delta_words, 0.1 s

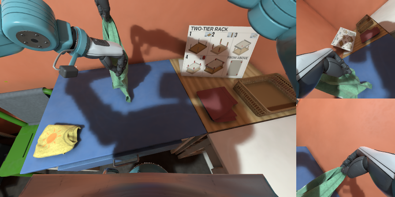R -142 137 430, -17 94 29, -48 -34 81, 0, tips 14 44 122, 21 52 125, 4 52 124. L -103 259 298, 5 99 15, -79 13 -60, 0, tips 10 -48 123, 20 -37 120, 5 -56 128. Base. Head 0 55. Camera 1315, 0 82 57, 100 0 0

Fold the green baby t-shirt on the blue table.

R left 5 down 2 near 2 ccw 8t506528485i498479489m501490495 L left 2 up 18 near 18 tipnear 3 cw 7 tipright 2t509471484i498512493m500518490 B500500500 E500500
